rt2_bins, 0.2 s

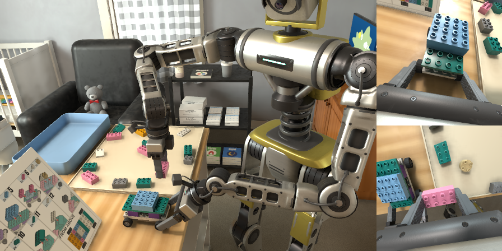R 374 -207 109, 0 0 -100, -72 -69 1, 62. L 438 -107 22, 51 -57 -64, -75 -66 0, 89. Base. Camera 787 502 686, -53 -71 -47, -78 62 -6

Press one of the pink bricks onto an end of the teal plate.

0 149 156 131 128 127 123 133 128 128 128 128 128 128 93 128 128 128
